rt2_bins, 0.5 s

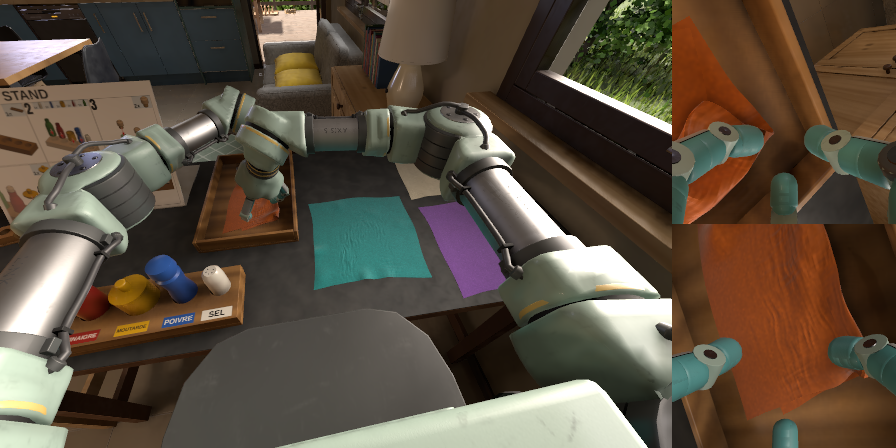R 567 99 68, 39 29 -87, -72 -49 -49, 64, tips 0 -38 147, 34 19 147, -37 22 147. L 775 67 52, 56 -15 -82, 83 9 55, 30, tips 0 23 146, 20 -12 146, -20 -11 146. Base. Head -10 48. Camera 105 -13 471, 65 -12 -75, -17 -98 0

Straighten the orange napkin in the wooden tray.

0 84 67 147 118 160 90 146 128 128 128 127 128 128 128 127 128 119 143 146 131 135 126 201 128 128 128 128 128 128 128 128 128 128 128 128 128 128
